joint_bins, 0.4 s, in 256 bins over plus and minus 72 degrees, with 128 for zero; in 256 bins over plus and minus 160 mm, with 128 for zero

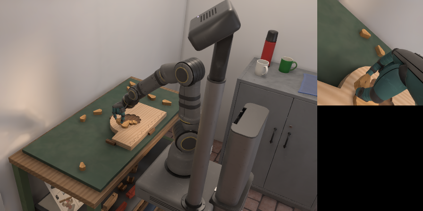R joints -35 -1 -48 135 -2 10 2, 434 -73 93, -1 1 -100, 97 -22 -1, 17, tips 13 19 104, 13 59 105, 6 37 53. Torso joints 570. Base. Camera -278 924 948, 38 -76 -53, -87 -49 7

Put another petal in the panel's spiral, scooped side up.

136 138 109 125 208 154 19 4 128 128 128 128 128 128 128 128 128 128 128 128 128
